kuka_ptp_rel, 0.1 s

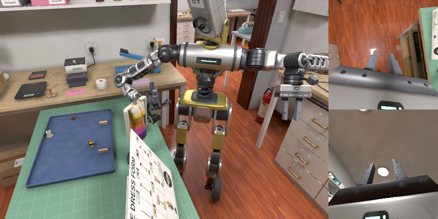R joints 15 58 -64 117 48 97 63, 304 -226 308, 24 10 96, -84 -48 26, 49. L joints 126 88 -105 137 81 -88 -122, 369 332 284, 49 8 -87, 17 -99 0, 31. Torso joints 467. Base. Camera 1099 15 751, -81 -19 -56, -23 97 0

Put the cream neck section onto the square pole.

R: PTP_REL {A1 0.57, A2 1.59, A3 0.54, A4 -1.80, A5 -1.94, A6 0.75, A7 0.49}
